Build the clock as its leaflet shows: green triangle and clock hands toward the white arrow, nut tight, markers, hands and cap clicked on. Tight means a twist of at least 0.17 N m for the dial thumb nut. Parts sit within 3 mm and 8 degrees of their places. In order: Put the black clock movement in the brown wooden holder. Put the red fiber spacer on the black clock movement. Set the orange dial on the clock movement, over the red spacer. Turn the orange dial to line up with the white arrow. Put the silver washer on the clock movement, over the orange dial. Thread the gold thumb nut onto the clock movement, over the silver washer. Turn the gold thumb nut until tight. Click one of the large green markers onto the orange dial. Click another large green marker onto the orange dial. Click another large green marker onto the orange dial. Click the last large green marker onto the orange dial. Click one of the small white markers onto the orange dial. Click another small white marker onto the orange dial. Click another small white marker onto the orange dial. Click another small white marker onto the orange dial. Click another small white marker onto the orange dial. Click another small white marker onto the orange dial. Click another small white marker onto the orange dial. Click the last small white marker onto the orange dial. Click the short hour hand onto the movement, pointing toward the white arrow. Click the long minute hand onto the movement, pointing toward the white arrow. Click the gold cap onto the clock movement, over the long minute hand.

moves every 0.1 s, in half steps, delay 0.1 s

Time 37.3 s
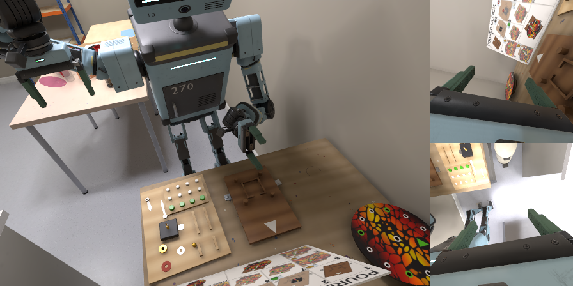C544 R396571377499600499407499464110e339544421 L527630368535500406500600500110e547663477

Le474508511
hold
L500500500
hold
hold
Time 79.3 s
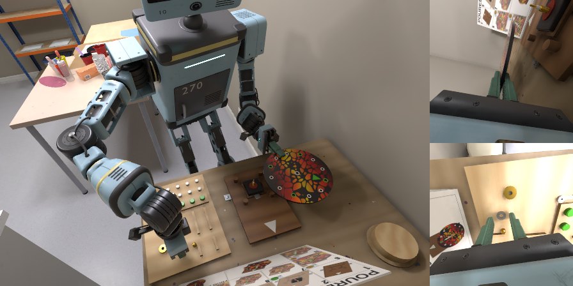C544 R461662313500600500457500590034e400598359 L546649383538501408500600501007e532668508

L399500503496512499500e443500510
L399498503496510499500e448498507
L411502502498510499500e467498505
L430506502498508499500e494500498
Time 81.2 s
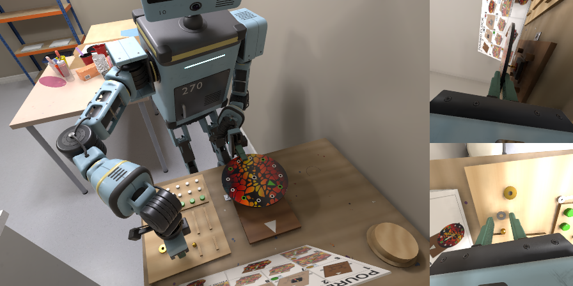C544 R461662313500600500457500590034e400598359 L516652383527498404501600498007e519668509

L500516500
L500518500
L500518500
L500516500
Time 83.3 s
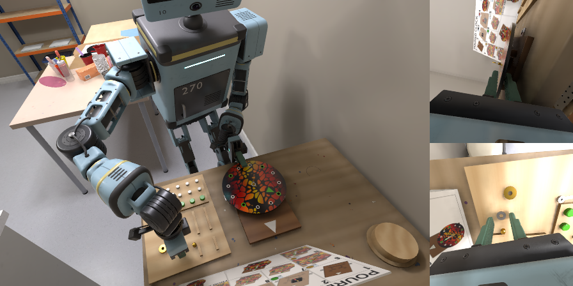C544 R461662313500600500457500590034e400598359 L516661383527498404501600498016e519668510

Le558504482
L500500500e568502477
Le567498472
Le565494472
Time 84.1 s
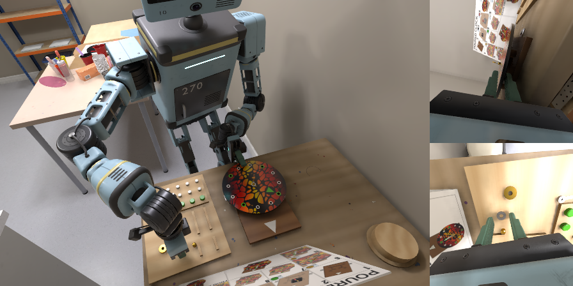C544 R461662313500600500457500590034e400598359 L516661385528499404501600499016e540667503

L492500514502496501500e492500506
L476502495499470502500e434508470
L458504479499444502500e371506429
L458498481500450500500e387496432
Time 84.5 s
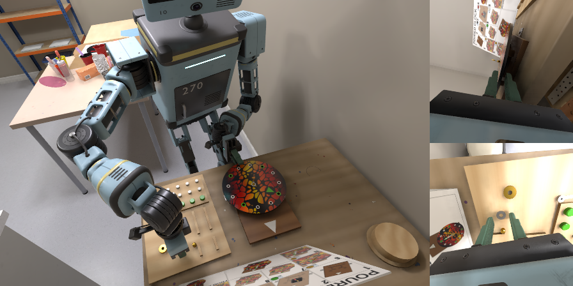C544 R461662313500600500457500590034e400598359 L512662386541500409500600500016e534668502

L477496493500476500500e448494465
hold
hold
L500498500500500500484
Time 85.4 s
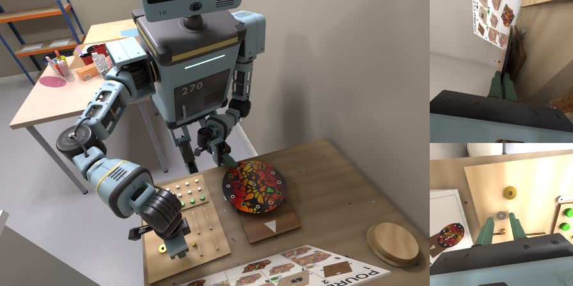C544 R461662313500600500457500590034e400598359 L507661384556500417500600500005e519667493

L516502509500522500500
L527500514500534500500
L535500515500544500500
L542500513498546499500
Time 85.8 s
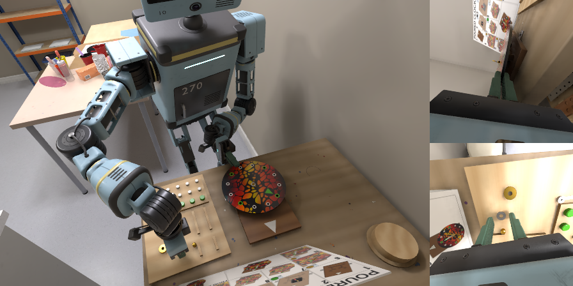C544 R461662313500600500457500590034e400598359 L510661386543500410501600500005e530668499

L547500512498540501500
R500500500 L548500508500528500500
L548500502
L545500497e534486504
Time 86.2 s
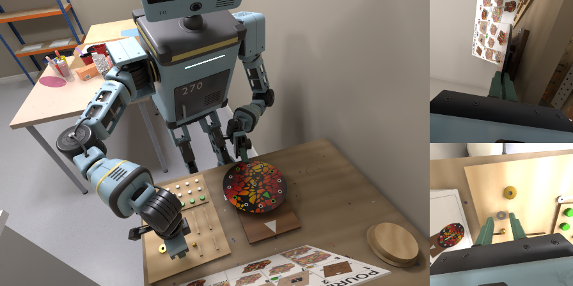C544 R461662313500600500457500590034e400598359 L520661388514500401500600500006e554663507

L539500495499496502510e523490501
L529500494
hold
hold
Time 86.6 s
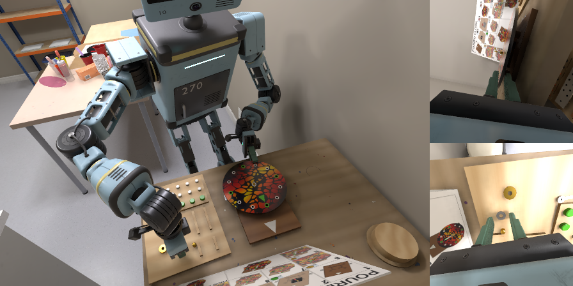C544 R461662313500600500457500590034e400598359 L527661388513500401500600500016e560661508

hold
L489500501
L474502503
L457502504500498500500
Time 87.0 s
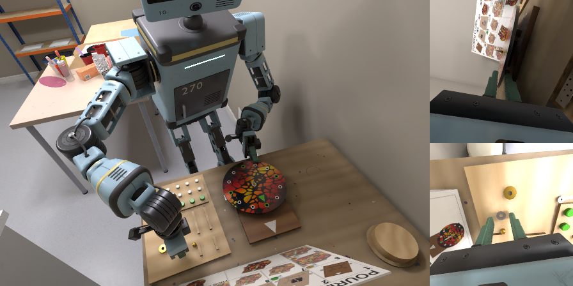C544 R461662313500600500457500590034e400598359 L527661388514500401500600500016e560661508

L448500501500492500500
L445500494500474500500
L446500486500452500500
L451500483500444500500e350520444
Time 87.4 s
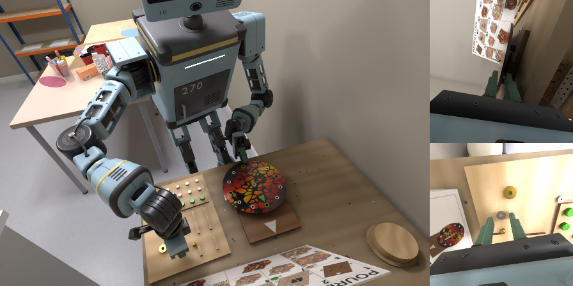C544 R461662313500600500457500590034e400598359 L517662388522500403500600500016e547666505

L460500481500448500484e372504440
L475500486500464500500
hold
hold
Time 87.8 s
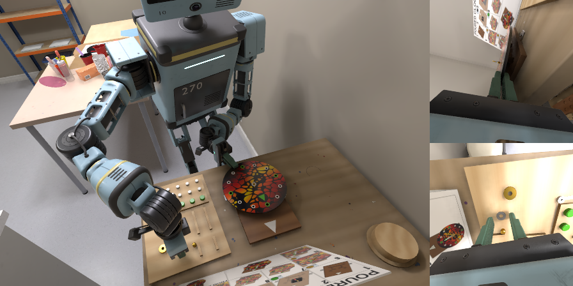C544 R461662313500600500457500590034e400598359 L508661384555499416501600500006e520668494

hold
L503500503499504502500
L509500505500512500500
L511500505500512500500
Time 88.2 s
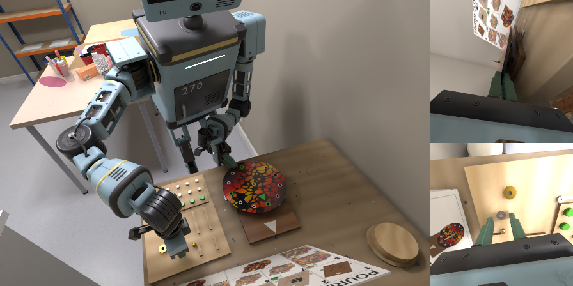C544 R461662313500600500457500590034e400598359 L508661384555500416500600500006e520668494

hold
hold
hold
R500508500
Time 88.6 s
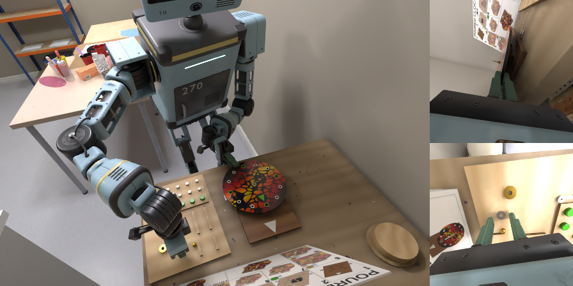C544 R461662313500600500457500590034e400598359 L509661385550500413501600500006e524668496

R502516501
R502518501
R501514498
R500510500
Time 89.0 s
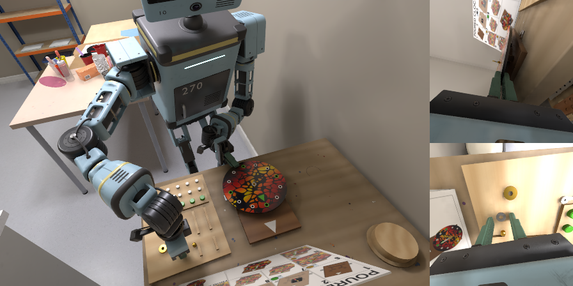C544 R461664313500600500457500590034e401599359 L509661385550500413501600500006e524668496

R500508500
hold
hold
R500502500 L505502504501506502500
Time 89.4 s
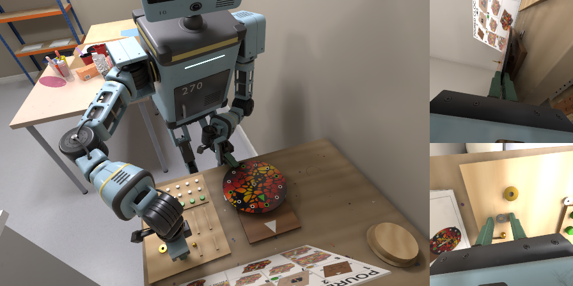C544 R461666313500600500457500590034e401600359 L509661385550500413501600500006e524668496

R500500500 L508502507501512502500
L507502504501510502500
R500500500500500500476
hold
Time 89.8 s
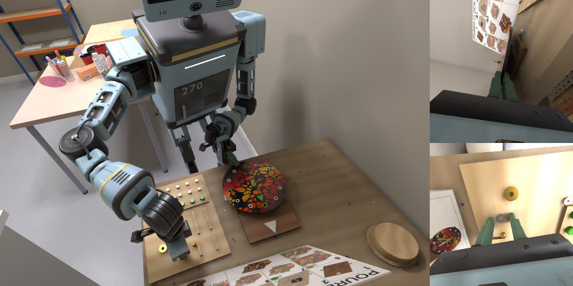C544 R461666313500600500457500590034e401600359 L510661386545501411500600501006e528668499

hold
hold
R500498500
R500486500
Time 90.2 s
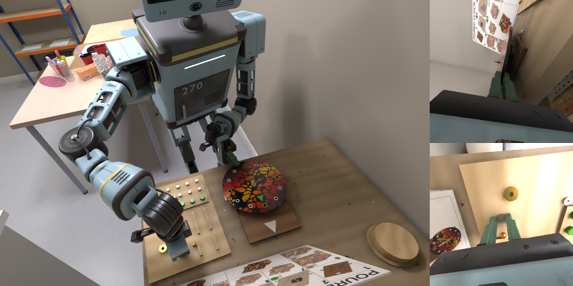C544 R461666313500600500457500590021e401600359 L510661386545501411500600501006e528668499

R501470498e496480499
R501452498
R504436501
R515430513
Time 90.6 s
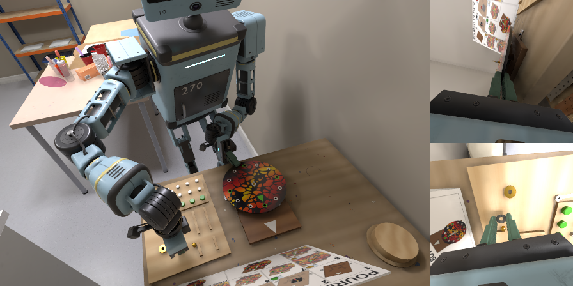C544 R461658313501600500457500590021e400597359 L510661386545501411500600501006e528668499

R532432526
R560458550
R585484572
R598498584
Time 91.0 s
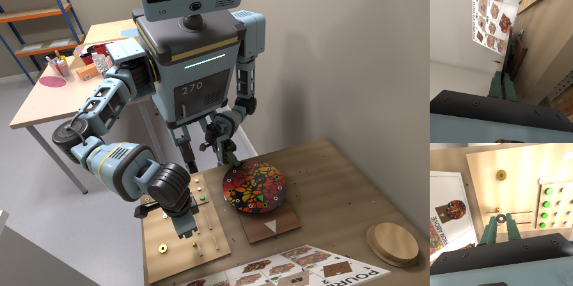C544 R471646321500600500457500590021e402592358 L510661386545501411500600501006e528668499

R600500585
R598502584e566500495
R598500584
R600500585
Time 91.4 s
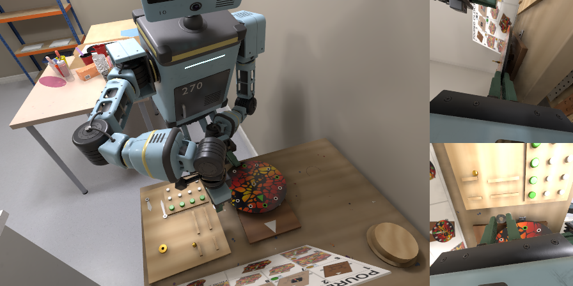C544 R492646339500600500457500590021e415593357 L510661386545501411500600501006e528668499

R600500585
R595500581
R586502574
R563508555
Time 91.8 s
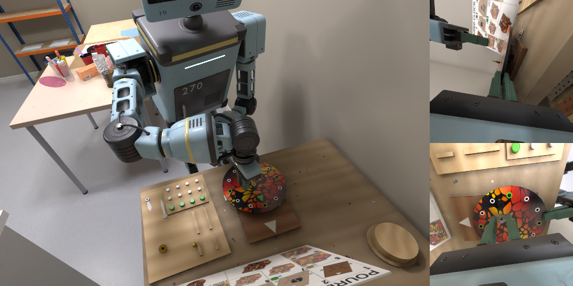C544 R513646357500600500457500590021e434594358 L510661386545501411500600501006e528668499

R540516535
R518518516
R505516504
R501510498
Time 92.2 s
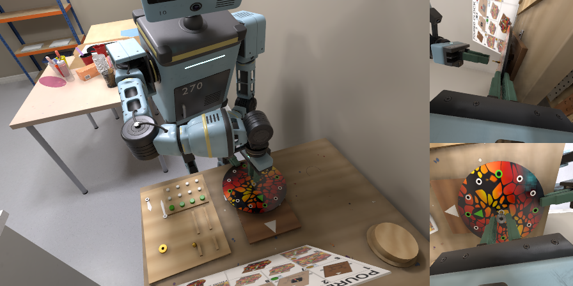C544 R521649364500600500457500590021e444595361 L510661386545501411500600501006e528668499

R501506498
hold
R500502500
hold
hold
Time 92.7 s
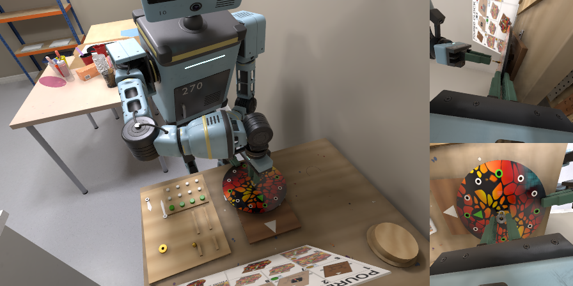C544 R521651364500600500457500590021e444596361 L510661386545501411500600501006e528668499

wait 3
R502504501
R504510501
R504514501
R502516501
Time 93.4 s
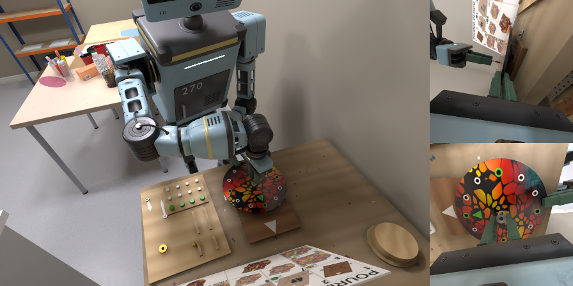C544 R521652364500600500457500590021e444597361 L510661386545501411500600501006e528668499

R500518500
R500518500
R500516500
R500512500499500498500
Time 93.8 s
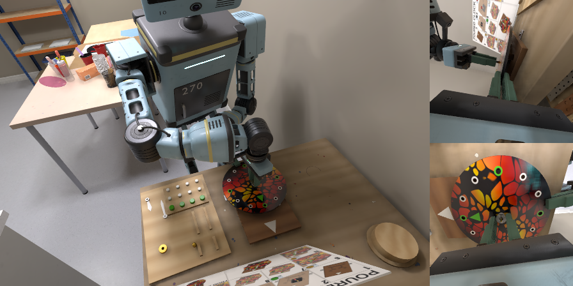C544 R521656364500600500457500590021e444599362 L510661386545501411500600501006e528668499

hold
R501502498500500500500
hold
R500502500
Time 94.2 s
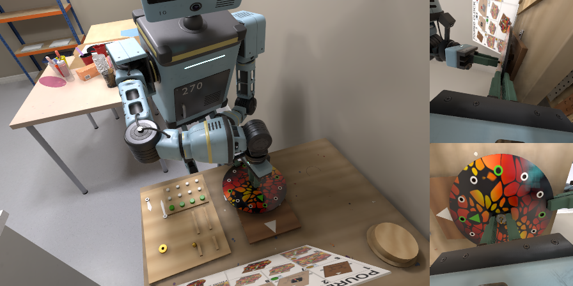C544 R521657364501600500457501590021e444599362 L510661386545501411500600501006e528668499

hold
hold
R500504500
R500506500
R500506500
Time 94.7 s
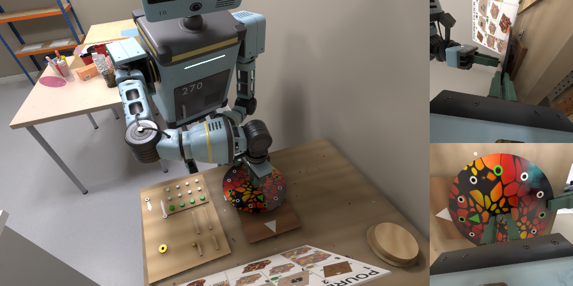C544 R521657364501600500457501590021e444600362 L510661386545501411500600501006e528668499

R500504500500500500510
hold
hold
hold
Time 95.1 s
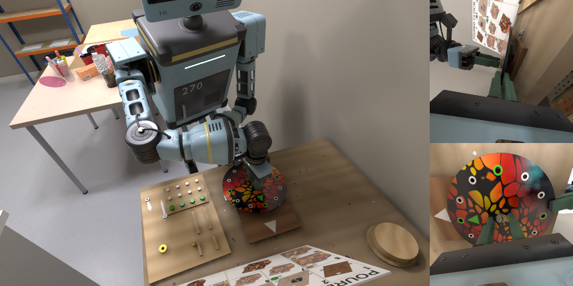C544 R521658364501600500457501590031e444600362 L510661386545501411500600501006e528668499

R501498498
R501486498
R499472498
R484460491500496500500
R467456477500490500500
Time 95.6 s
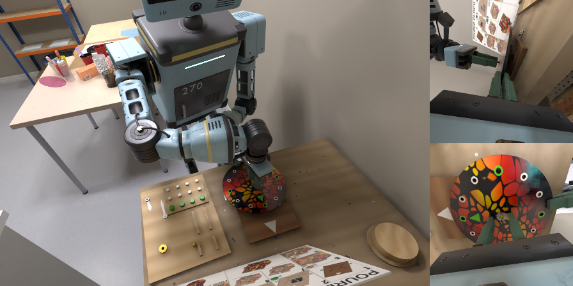C544 R521655364501600500457501590031e444599362 L510661386545501411500600501006e528668499

R437472458500480500500
R412490440500472500503
R398500429500470500500
R396500429500468500500
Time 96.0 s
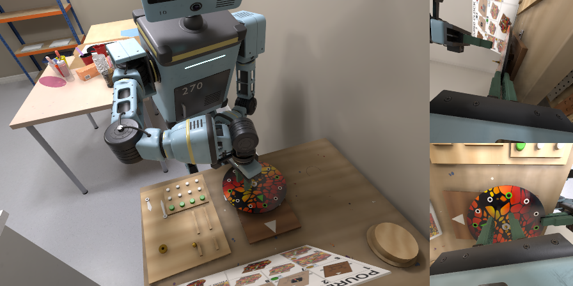C544 R508649355501600499445501583033e431595358 L510661386545501411500600501006e528668499

R398502431499468502500
R398502431499470502500
R398502429501470502500
R398500429502468501500e424488510
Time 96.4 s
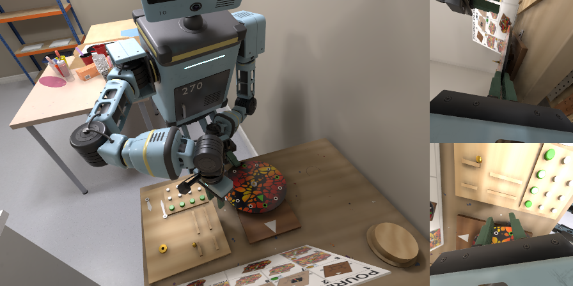C544 R486649340501600499427502568034e410594357 L510661386545501411500600501006e528668499

R398500429500468500503e427486513
R398500429498468499500
R401502432499468502500
R408506437499472502500
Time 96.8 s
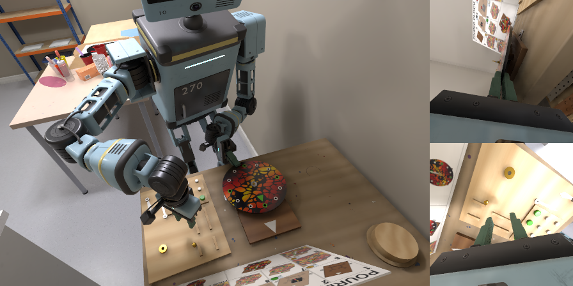C544 R464649325502600500413502549037e394592360 L510661386545501411500600501006e528668499

R430524454500478500500
R457540470500486500500
R479546485
R493542496
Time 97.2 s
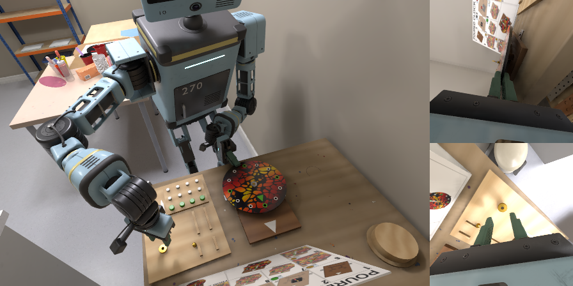C544 R448654315501600500406501534037e388593362 L510661386545501411500600501006e528668499

R500532500
R502520501
R502512501
R500508500
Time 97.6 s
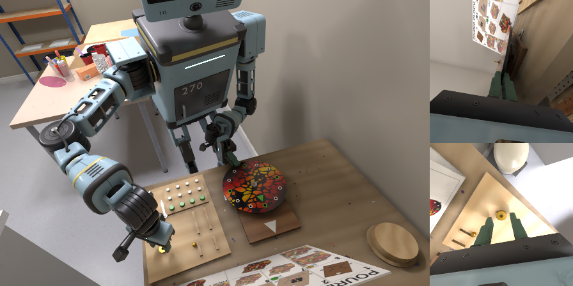C544 R447661314501600500406501534037e388596362 L510661386545501411500600501006e528668499

hold
hold
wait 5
R502510501
R502518499
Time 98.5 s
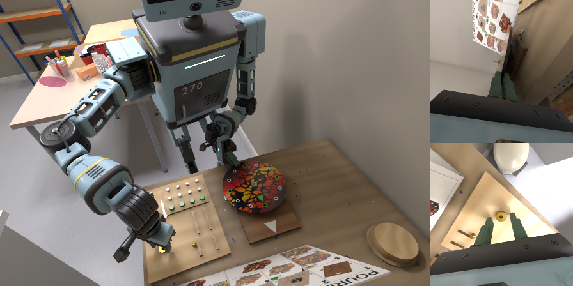C544 R447662314501600500406501534037e388596362 L510661386545501411500600501006e528668499

R502518499
R500514500
R499512502
R500508500
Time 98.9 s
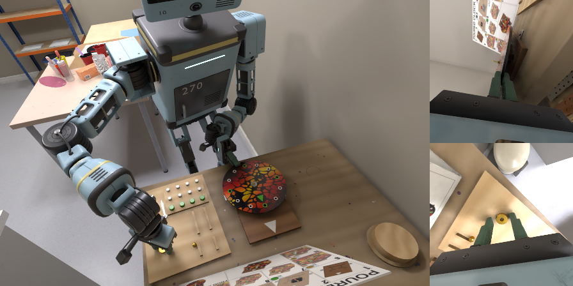C544 R448665314501600500406501534037e389598362 L510661386545501411500600501006e528668499

hold
R500506500
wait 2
R500504500
R500502500
hold
R500502500500500500476
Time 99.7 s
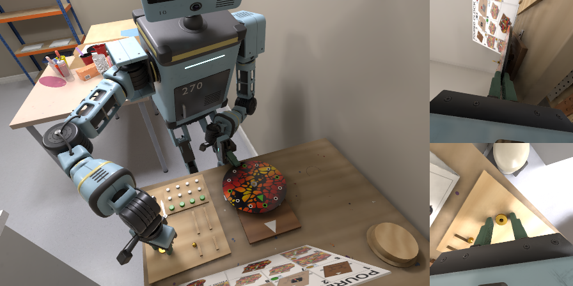C544 R448666314501600500406501534037e389598362 L510661386545501411500600501006e528668499

hold
hold
hold
R502498499
R502488499
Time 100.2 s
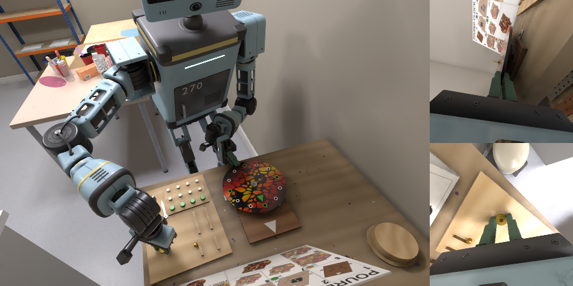C544 R447666314500600500406500534023e389598362 L510661386545501411500600501006e528668499

R501472498
R500450500
R502434501
R509426505500496500500e496466499
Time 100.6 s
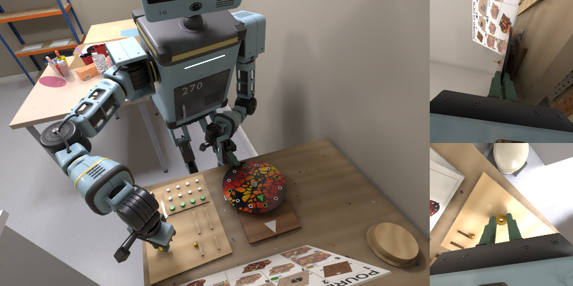C544 R448660314501600500406501534023e388596362 L510661386545501411500600501006e528668499

R523430515500488500500
R554452537500466500500
R584478559500442500500
R602494569499432502500
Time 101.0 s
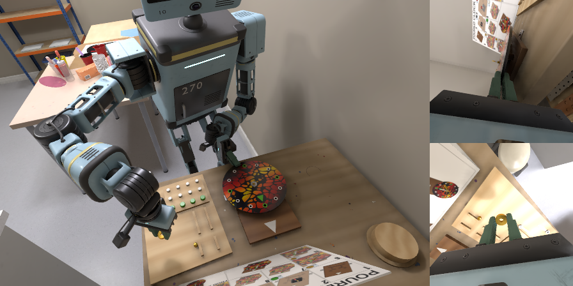C544 R454646318501600499402501522023e389590361 L510661386545501411500600501006e528668499

R606498572500432500500
R606500572500432500500
R606500572500432500500e579498486
R608500572500432500500e587496489
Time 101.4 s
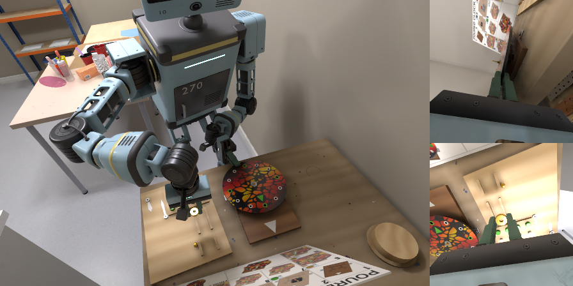C544 R476645333501600499404501471023e403591358 L510661386545501411500600501006e528668499

R606500572500432500500e590498494
R605502574500432500500
R606498572500434500500
R602500569500436500500
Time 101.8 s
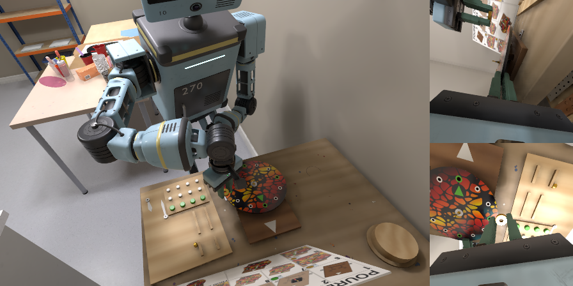C544 R499645349501600500431500427023e422591356 L510661386545501411500600501006e528668499

R593502564500440500500
R569508548499456498500
R543514530499472498500
R519516512500486500500
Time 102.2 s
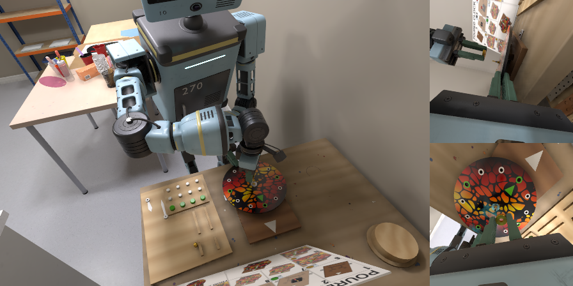C544 R519646363501600499468500405023e442591360 L510661386545501411500600501006e528668499

R504516501
R498512499
R498508499
hold
